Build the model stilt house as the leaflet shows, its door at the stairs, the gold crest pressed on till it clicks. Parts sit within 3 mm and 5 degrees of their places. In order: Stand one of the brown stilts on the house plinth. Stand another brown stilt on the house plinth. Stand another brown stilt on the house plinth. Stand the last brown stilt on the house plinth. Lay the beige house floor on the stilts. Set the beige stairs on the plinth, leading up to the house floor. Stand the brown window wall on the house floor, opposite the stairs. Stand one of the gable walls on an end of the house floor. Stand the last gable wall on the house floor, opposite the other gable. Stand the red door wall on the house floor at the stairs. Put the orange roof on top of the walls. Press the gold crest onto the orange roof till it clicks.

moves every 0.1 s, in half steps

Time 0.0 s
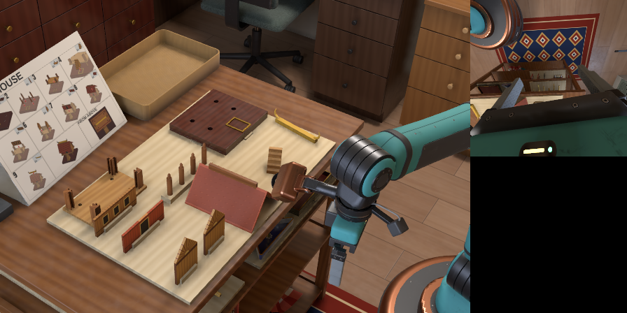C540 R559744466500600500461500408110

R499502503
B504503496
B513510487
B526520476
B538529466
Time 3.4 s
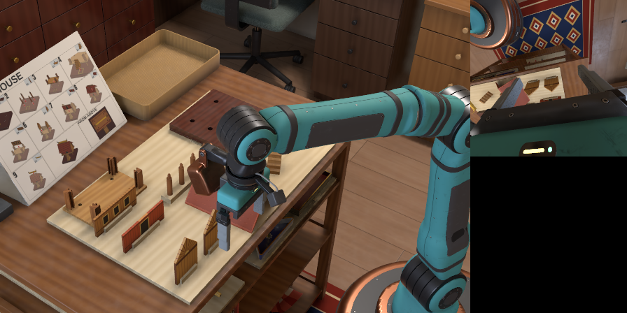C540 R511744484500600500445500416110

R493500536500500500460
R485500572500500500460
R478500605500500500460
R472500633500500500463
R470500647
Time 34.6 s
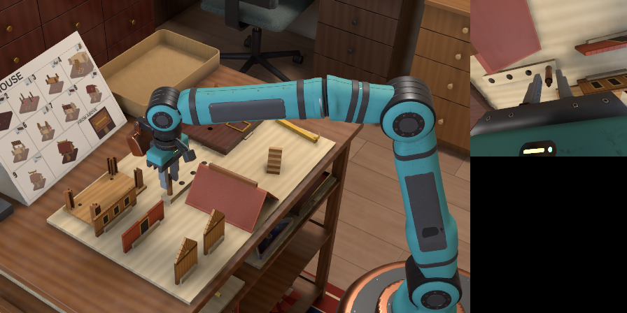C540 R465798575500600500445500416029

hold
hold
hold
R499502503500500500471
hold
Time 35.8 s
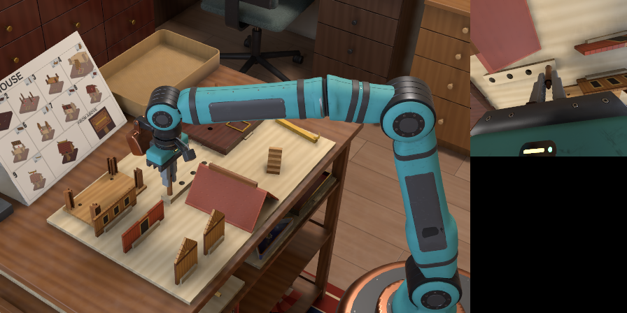C540 R465796575500600500445500416013

R505444523
R516452550
R526468581
R538484614
R545496635
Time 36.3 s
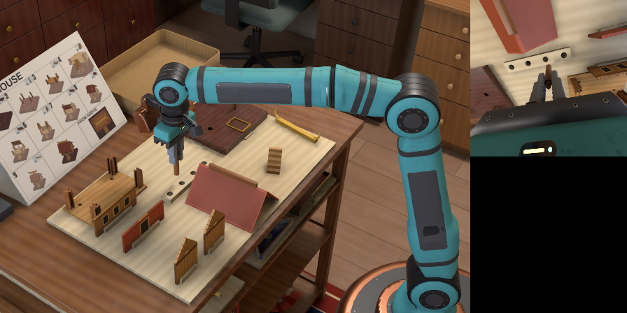C540 R470788588500600500445500416013

R549502647
R549504652
R550502654502498499500
R552502652
R551502648
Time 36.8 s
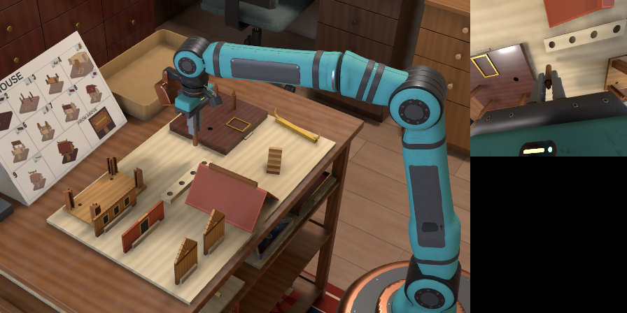C540 R481788619500600500446500416013

R548504641502500499500
R540504622
R530508599
R520514568
R512522540
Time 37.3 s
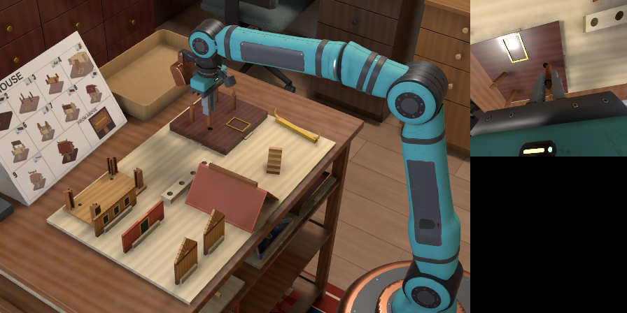C540 R488788640500600500446500416013

R505524518
R500520507
R499514503
R498510501
hold
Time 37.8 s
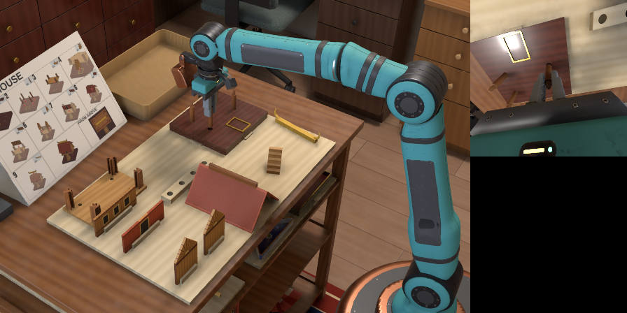C540 R488791642500600500446500416013

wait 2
R498506501
R498510501
R498514501
R498516501
R498516501
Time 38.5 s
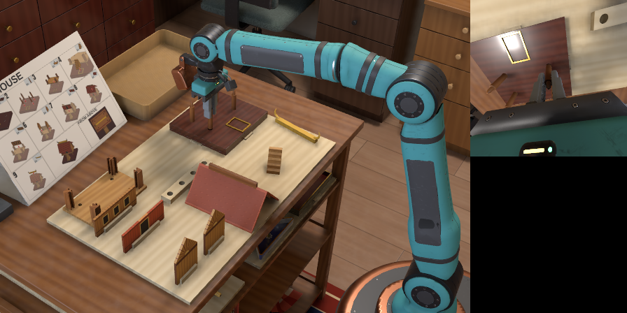C540 R488793642500600500446500416013

R498516501
R498516501
R498516501
R498516501
R499516503
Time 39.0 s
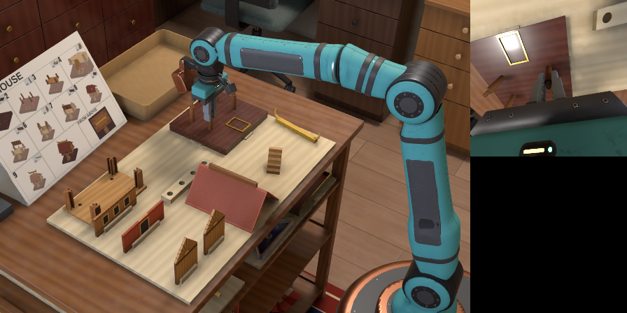C540 R488795642500600500446500416013

R499518503
R499518503
R498514501
hold
hold
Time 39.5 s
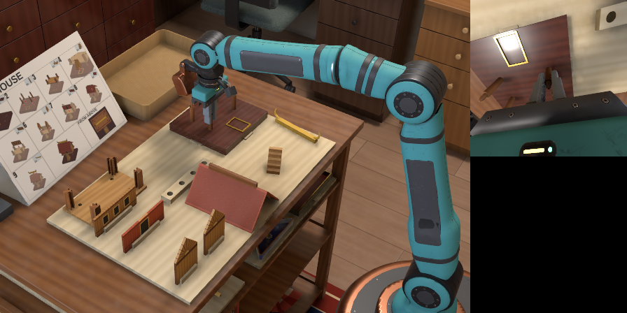C540 R488797642500600500446500416013

R497506502500500500513
hold
hold
R498504501
R500496500
R500480500
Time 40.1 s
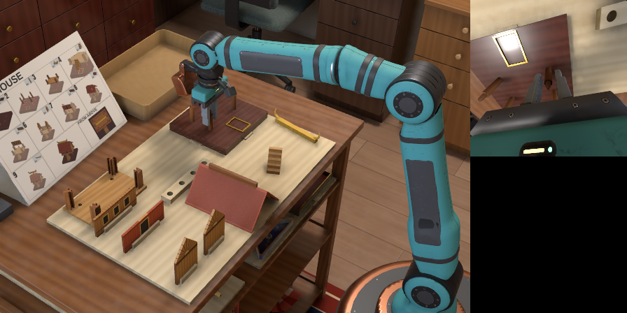C540 R488798642500600500446500416026

R498460501
R497440499
R488436489
R473438470
R454454444
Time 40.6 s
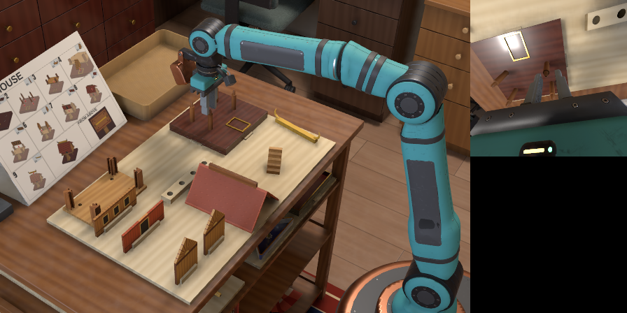C540 R487786640500600500446500416026

R435472418
R422488398
R412500386
R409502380500502500508
R408504379
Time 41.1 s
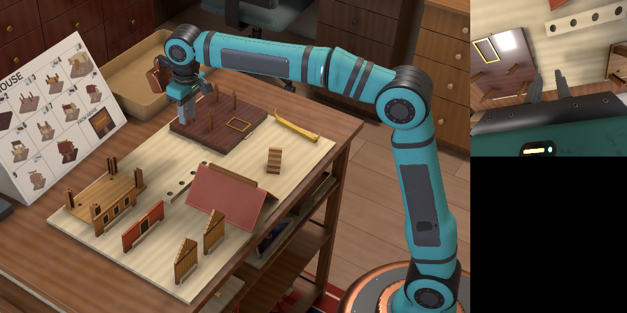C540 R472782620500600501446501416033

R407504379
R409504380498500501500
R411508383
R415512389
R424526402
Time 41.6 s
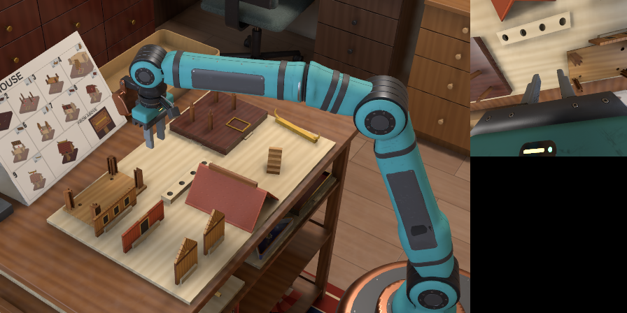C540 R453783595500600501445501416034

R439542421
R457550445
R474546467
R486534485
R494522494
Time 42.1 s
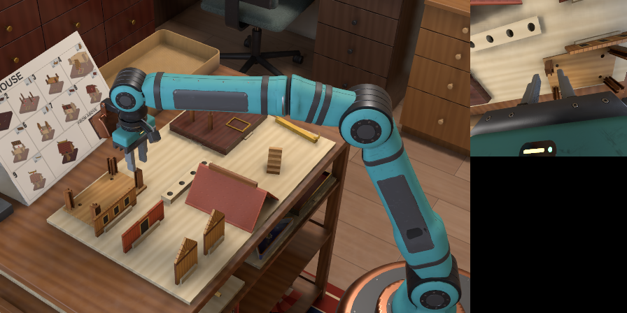C540 R444791583500600501445501416034

R498514501
hold
hold
hold
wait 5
R499520506
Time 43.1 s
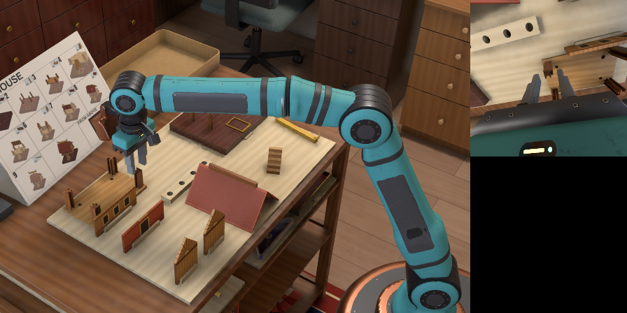C540 R444792583500600501445500416034

R499536506497500499500
R499552506
R499556503
R501550502
R499538503
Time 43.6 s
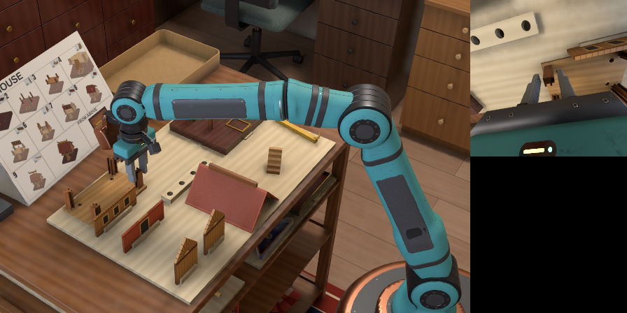C540 R444800583500600499445500416034

R499524503
R499516503
hold
hold
hold
R499502503500500500466
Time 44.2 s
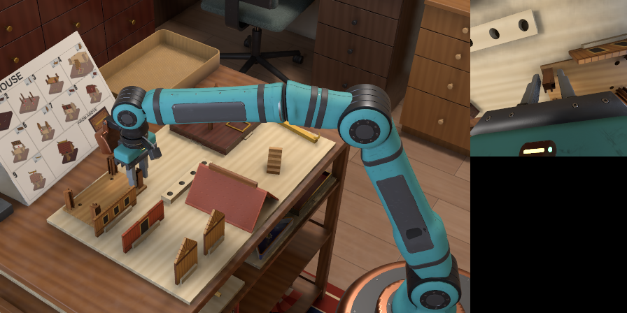C540 R444804583500600499445500416034

hold
hold
hold
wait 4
R498486501
R499464503
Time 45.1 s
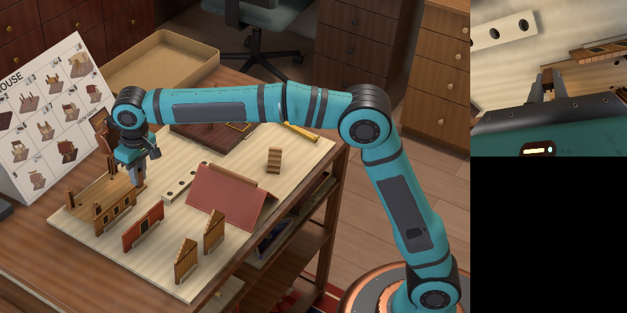C540 R444804583501600500445500416018

R501428504
R506400513
R522386533
R542388556
R565408589
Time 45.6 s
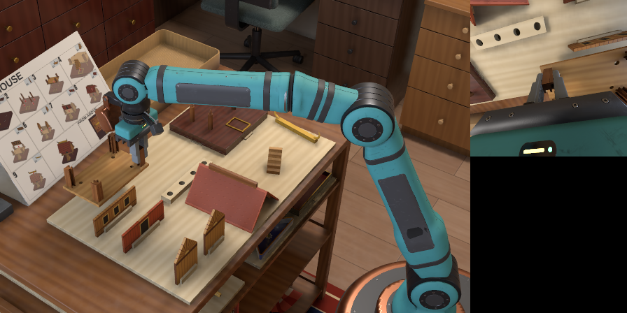C540 R447785587501600500445500416018

R582432611
R594462625
R597482630
R598494632500502500500
R598502632
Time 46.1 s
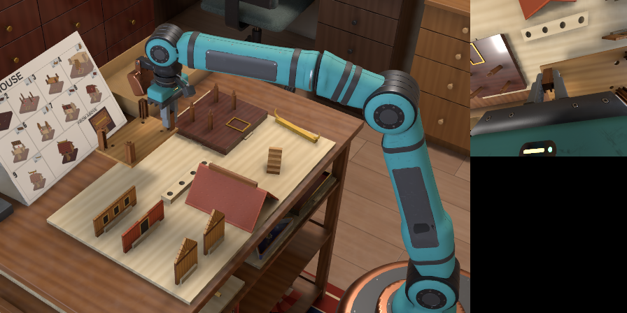C540 R466775611500600499445500416018

R598502632
R599504631
R598502632
R598504632
R598502632
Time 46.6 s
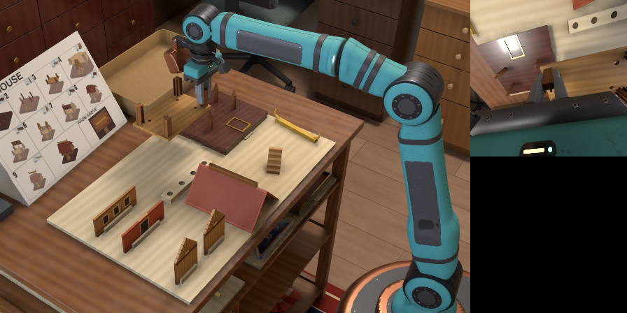C540 R486775638500600499444499417018

R597504630
R593502625
R588502617
R573506598
R557510578
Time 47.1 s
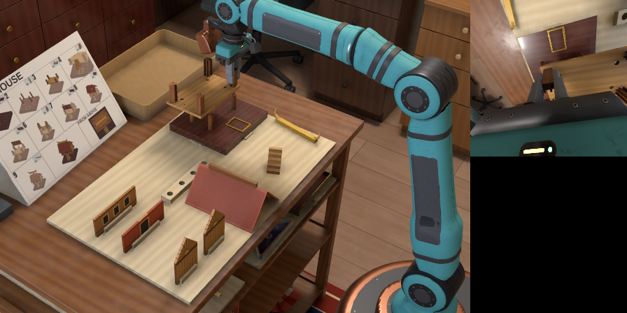C540 R506775663500600499444499417018

R533520550
R516526528
R505524511
R501518504
R498512501
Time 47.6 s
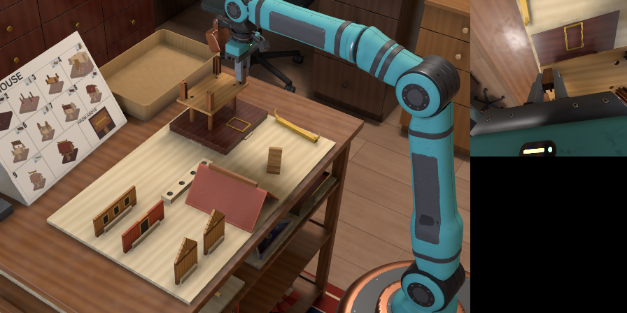C540 R510779669501600500444500417018

hold
hold
hold
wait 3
R496504498
hold
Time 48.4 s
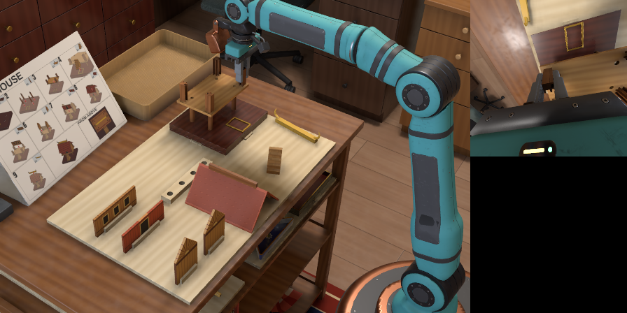C540 R510779669501600500444500417018

hold
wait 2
R498504501499500503500
R498506501
R498508501
R498512501
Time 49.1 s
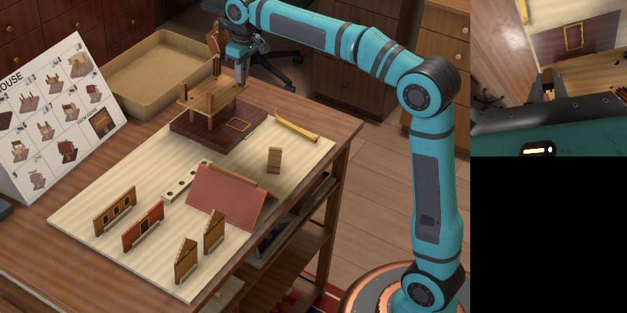C540 R510780669500600500444499417018

R498516501
R498518501
R498518501
R498518501
R498516501
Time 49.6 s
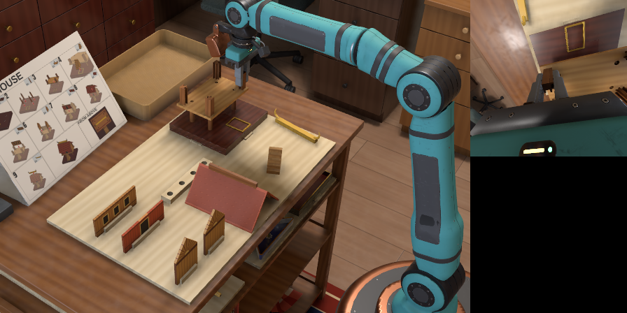C540 R510783669500600499444499417018

R498516501
R498514501
hold
hold
hold
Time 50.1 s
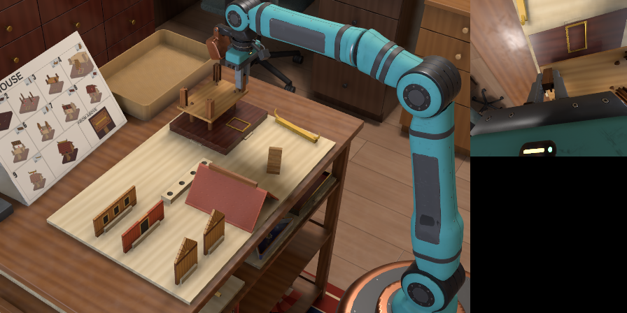C540 R510785669500600500444499417018

R497504499499500498512
hold
hold
hold
R498500501
R497488502
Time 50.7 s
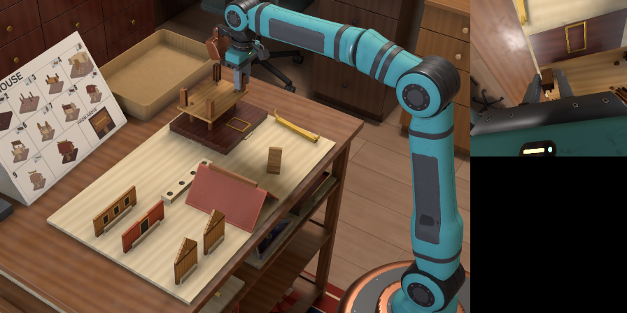C540 R510785669500600499444499417030

R498472501
R499450498500502500500
R502436492500504500500
R509436474500514500500
R518448452500528500500
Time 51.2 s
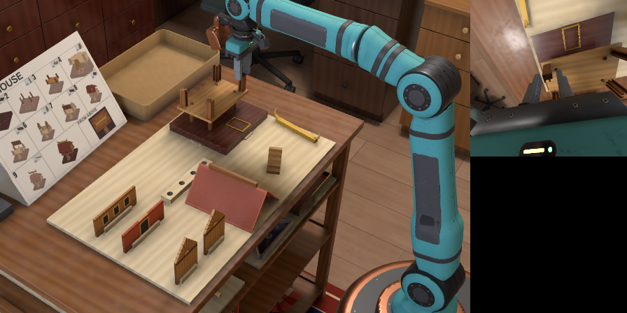C540 R511775668500600499442499418030

R532468421500544500500
R541484395500558500520
R550498379500566500500
R551506372500570500500
R554522370500572500500
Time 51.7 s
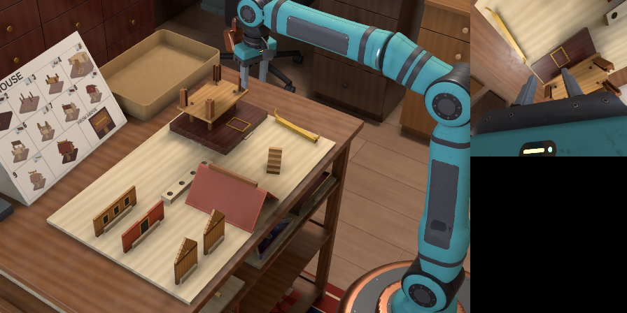C540 R519770647500600500415499447050

R552540369500572500500
R552564372500572500500
R550584378500568500500
R544594394500560500500
R536592410500550500500
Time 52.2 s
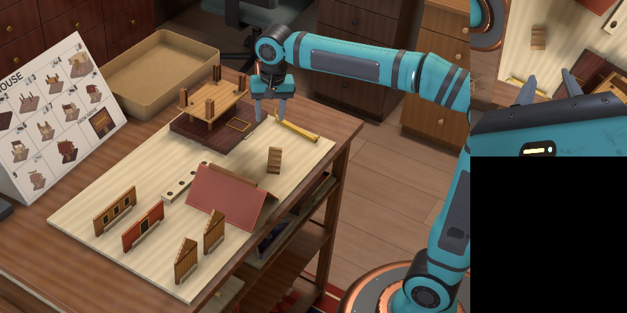C540 R530783621499600501400499494050

R526576436498536500500
R516556458498524500500
R507536480
R501522492500506500500
R500512498
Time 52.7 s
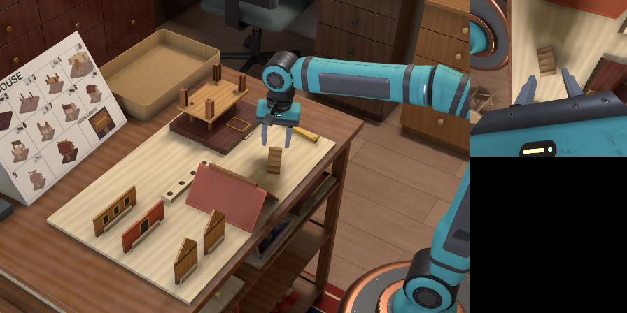C540 R534794612499600501401499512050

hold
hold
hold
R498520500498500498500
R498536500
R498544500498498498500
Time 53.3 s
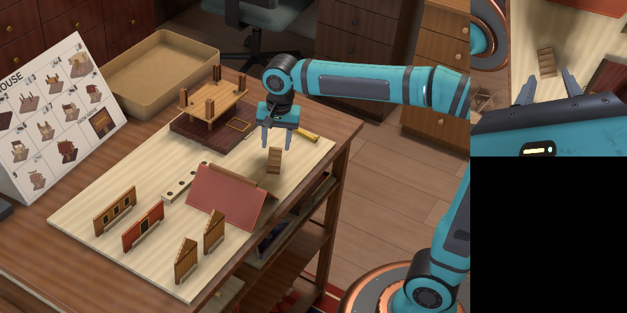C540 R534795611500600500401499512050

R500540500
R500528500
R498520502
R498512502
hold
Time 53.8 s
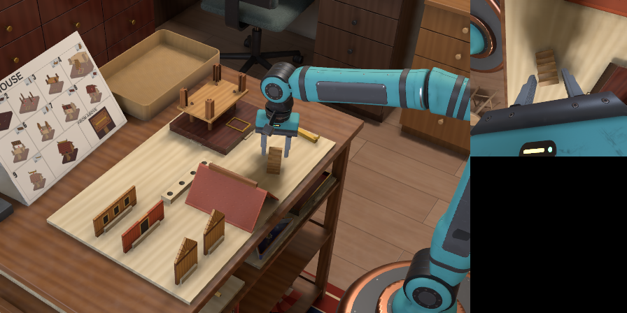C540 R534802611500600500401500511050

hold
R498502500500500500460
R498502500500500500460
R498502500500500500463
hold
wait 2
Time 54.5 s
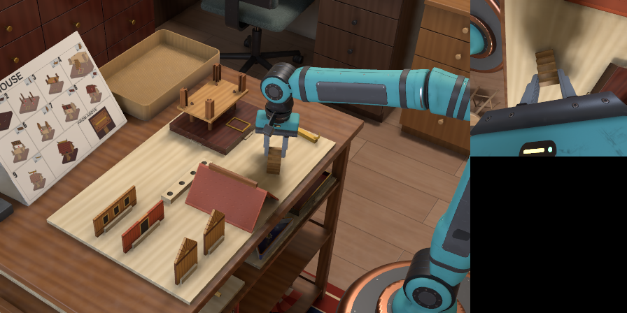C540 R534802611500600500401500511035

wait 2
R498486504
R495468509500496500500
R484444522500484500500
R470430537498470502500
R455426558498452504500
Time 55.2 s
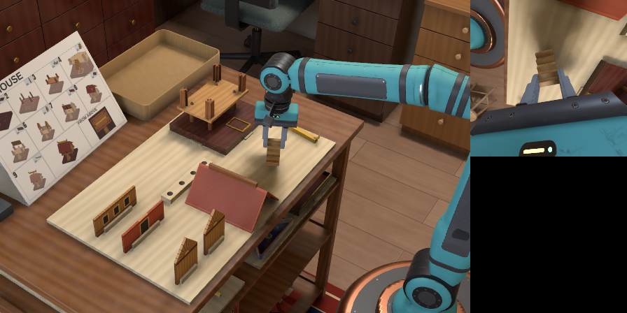C540 R533796613500600500400500507035

R443432574498440506500
R437452586500430508500
R435470589501428508500
R434488590500426508500
R433498589501428509500
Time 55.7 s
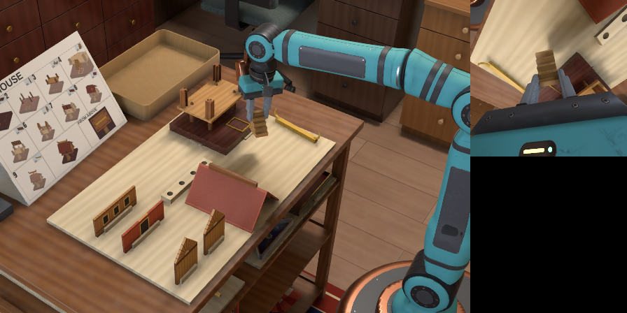C540 R520784630495600498410495458035

R434504589503428508500
R438508584504432509500
R446522572504442508500
R455538557502454507500
R471546540501468504500
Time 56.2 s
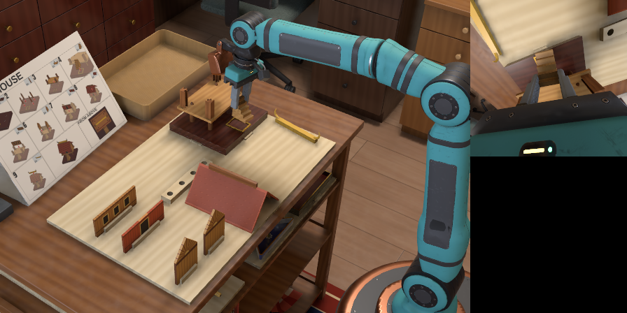C540 R508786646491600496438491422035

R480544523501480502500
R491534511
R496522505
R498514501
hold
